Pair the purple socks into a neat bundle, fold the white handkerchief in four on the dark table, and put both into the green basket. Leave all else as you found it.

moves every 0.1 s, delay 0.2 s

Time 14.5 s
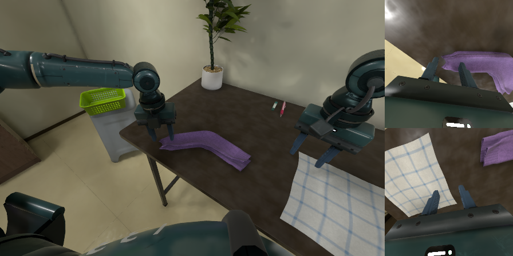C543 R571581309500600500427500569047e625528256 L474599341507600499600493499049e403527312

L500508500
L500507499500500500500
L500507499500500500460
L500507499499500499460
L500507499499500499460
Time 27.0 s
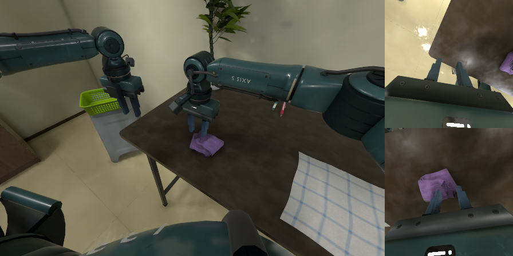C543 R504590343500600500416500554036e563532297 L448581354500600500596500472036e394524303

R547481502500516501500e538485491 L546499501499477500500e531488521
R551485502500518501500 L551499501499474500500
R553490502500519500500 L553498501500472500500
R554494502500519499500 L554499501500472500500
R554496502500520500500 L555498500500472500500e546491517
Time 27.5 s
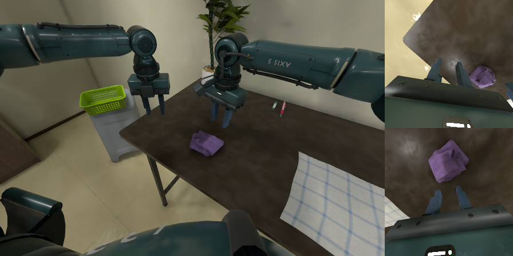C543 R528581345500600500436500577036e582526293 L473580355500600500599500516036e411519314

R554497502499520500500 L555499500500472500500e548491514
R554498502499519500500 L554499501500472500500e549494511
R554500503500519500500 L554500501500472500500e550497508
R555502502500519499500 L554500501500472500500e551498504
R555502502500519499500 L554500501500471500500
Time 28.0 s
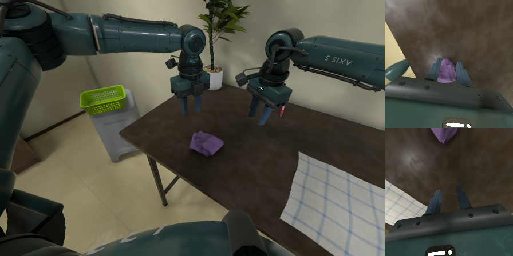C543 R557580346499600500468500595036e599526284 L503580356500600500577501563036e437516322

R554501502500519500500 L554501501500471500500
R553501502500519500500 L554501501500473499500
R550499502500518500500 L551500501501474499500
R545497502500516500500 L545500501501477500500e550508487
R533497502500512499500 L533500501500483500500e541507487
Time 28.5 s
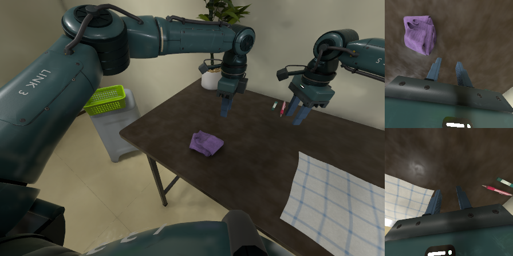C543 R586581347499600500504500600036e610527276 L532580357500600500535500594036e467519321

R521498501500508499500 L521500501500489500500
R510498501 L510499501501494499500
R504499500500501500500
hold
hold
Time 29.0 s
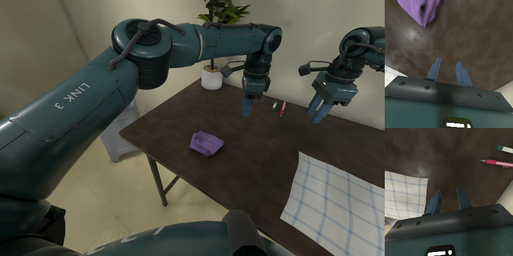C543 R597580348500600500517500599036e611527274 L542580357500600500516500599036e480522316

B500500499
B500500492
B500501478
R500500500 B500502462
B501503449
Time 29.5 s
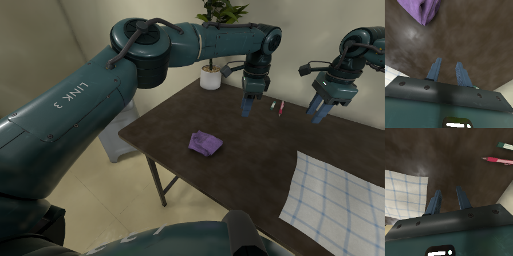C543 R597580348500600500517500599036e612527274 L542580357501600500516500599036e479522316

B501504439
B501505432
B501505430
B501504432
B501503437
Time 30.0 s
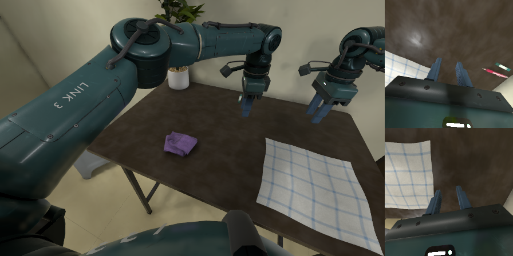C543 R597580348500600500517500599036e611527274 L542579357500600500517500599036e479522316

B501503445
B501503458
B500502473
B500501488
hold
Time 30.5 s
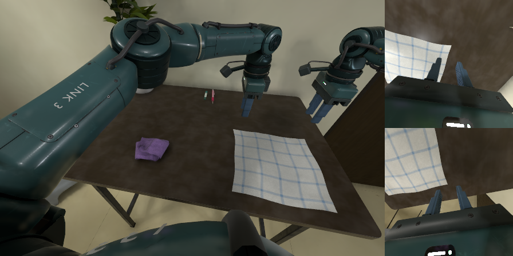C543 R597580348500600500517500599036e611527274 L542580357500600500517500599036e479522316

hold
hold
L500500500
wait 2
R497513497499501500500 L497513499499501500500
R494527494498502500500 L495526498498502500500
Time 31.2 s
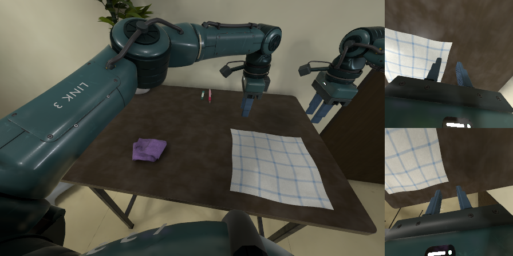C543 R597580348500600500517500599036e611527274 L542580357500600500517500599036e479522316

R493536492498503500500 L494536498498503501500
R493536492499503501500 L493537498498503501500
R495532494499502501500 L495531499
R497525498 L497523500499501500500e500508501
R499520499 L499519499e501507500
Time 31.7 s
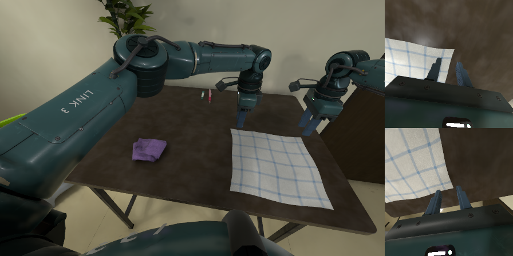C543 R594595344499600497521503598036e613535274 L539595357499600497520503598036e476530320

R500517500 L501516500
R500511500 L501510500
R500506500500500500465 L501506500500500500465
hold
hold
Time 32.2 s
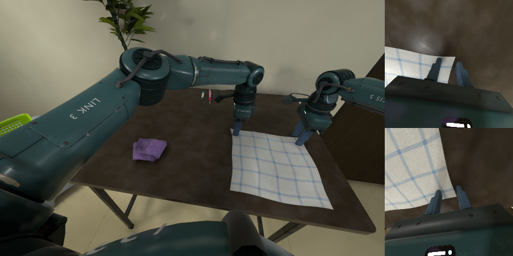C543 R594602344500600497521503598035e613537275 L539602357499600497521503598035e477533320

L500506499
hold
hold
hold
hold
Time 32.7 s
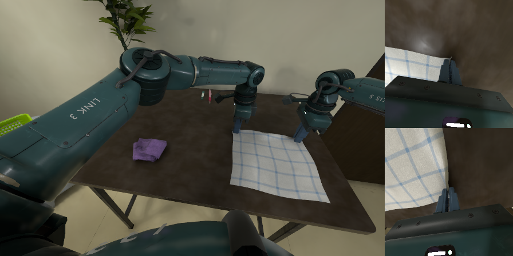C543 R594602344500600497521503598002e613537275 L539602357500600497521503598002e477533320

R500505499 L499505500
R499495494 L498495495
R498482487500500500500 L496482488501500500500
R496468483502500500500 L495468483
R495462481 L495463481502500500500e484469499
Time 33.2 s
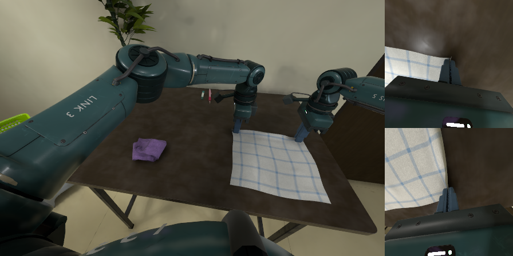C543 R593599341500600497521503598002e615535271 L538598354500600497521503598002e474529320

R496467483501500500500 L496469484e488473497
R498475487 L496476487501500500500e491480498
R499486493 L498487493
R499496498500500500500 L499496498
hold
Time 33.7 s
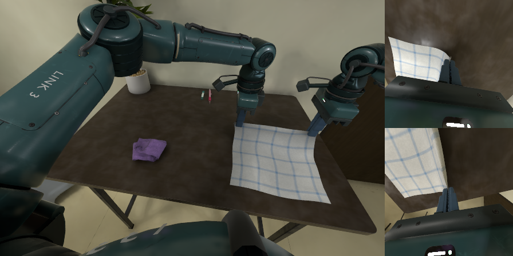C543 R591584334500600500521500598002e620529265 L537584346500600501521499598002e468517320

hold
hold
R499494489 L499494489
R497488476 L497488476
R495485464500499500500 L495486464500499500500
R494490458e515495470 L493490458e489480495
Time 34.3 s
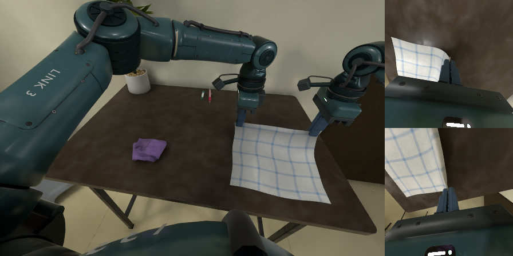C543 R591582330500600500521500598002e622528261 L536582343500600500521500598002e465514319

R494502456e515498468 L493501457499499501500
R494514457499499500500 L493514458
R494524461 L493524461
R494530466 L493529465499499500500
R495531473 L495530473
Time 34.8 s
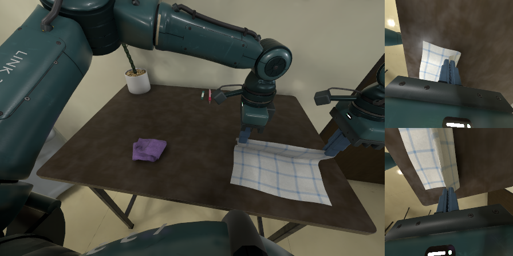C543 R588583308500600500519500598002e630529245 L533583321500600500520500598002e461509318

R497529481 L496529482e507506501
R498525488 L497525489
R498520492 L498520492
R499511496 L499511496
R500504499501499500520 L499504499500500500520
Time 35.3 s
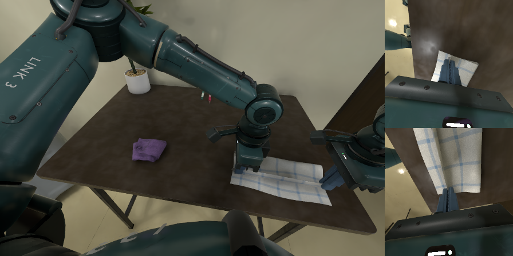C543 R586598297500600500519500598002e632535239 L531598310500600500519500598002e464513319

hold
R500501500500500500500
R500500500
hold
hold
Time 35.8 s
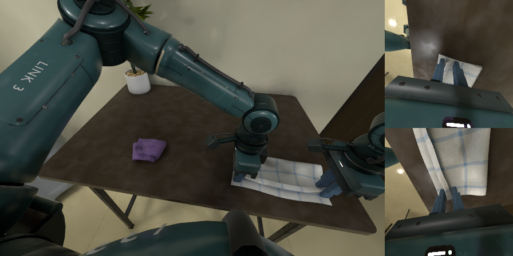C543 R585600296500600500519500598022e632535239 L531600309500600500519500598022e464513319

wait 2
R498499490 L498499489
R496496481500501500521 L495496480500500500540
R497488483500505500500 L488488484501500500540
R499480491500511500500 L480480496500499500540
R500473500500518500500 L471473506500499500540e465481498
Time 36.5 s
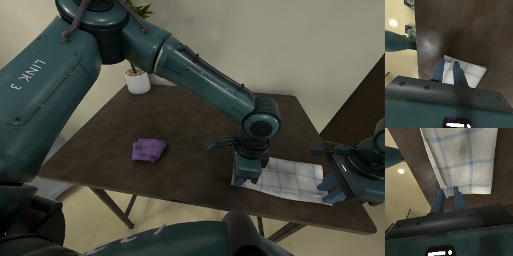C543 R584598291500600500520500598030e633535235 L530599304500600500519500598030e463510318

R501472506499523500500 L463470513500499500540e455481496
R502481510499528500500 L456477518500498501540e449487496
R503492511500531500500 L452487521499498501540e444497497
R503499511500533500500 L450493522500498500540e444502494
R503500511500533500500 L449495521500498500500e445504490
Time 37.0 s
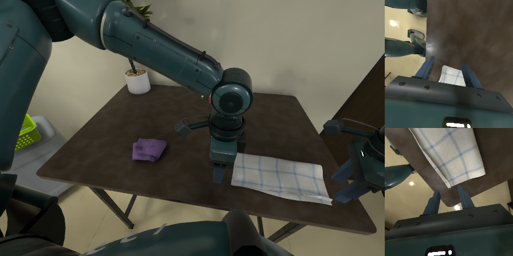C543 R585587293500600500558500581043e633532236 L511585309500600500516500599075e438503316

R503500511500533500500 L449497521500498501500e447508488
R503500511500533500500 L449499522500498501500e449511485
R503501511500533500500 L449499522e450512481
R503502511500533500500 L450498521500498500500e455515479
R503505510500530500500 L454496520e460514478
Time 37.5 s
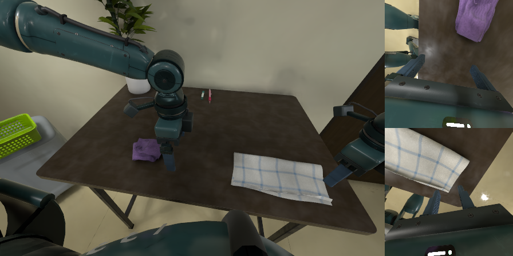C543 R587586299500600500595500532043e632531240 L483584320501600500513500599110e409508308

R502507509500526500500 L460495518500498501500e466517481
R502507506500519500500 L470495514e476518487
R501505504500512499500 L481496509e486512492
R501502502500506499500 L491497505
R501501501500502500500
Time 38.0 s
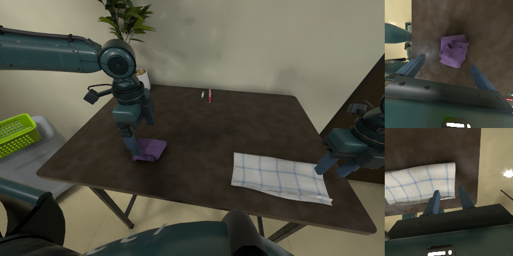C543 R588589303500600500599500486043e631531243 L461581329501600499510500599110e393516299

R500500500 L500500500
hold
hold
hold
R500510499501503502500e500500498
R499520497501507503500
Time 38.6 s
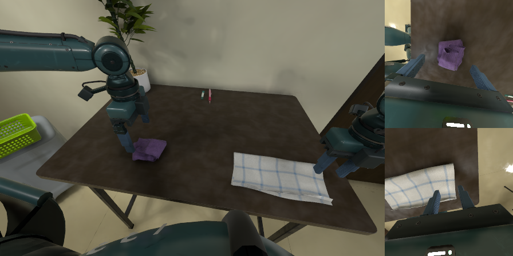C543 R588589304500600500598500482043e631531243 L460581329500600500510500599110e392516299

R499523496501506503500
R499522498500504502500
R500520499
R500517500
R500510500
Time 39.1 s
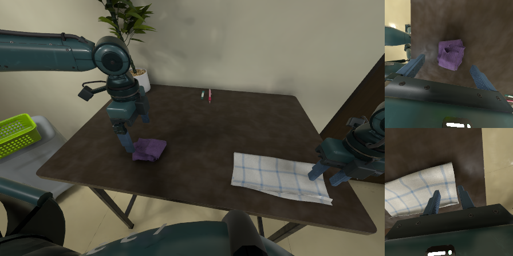C543 R588600303496600501596504474043e632535241 L460581329500600500510500599110e392516299

R499506500500500501465
R496505501500500501500
R493505502
R489505503
R490505502500499501490
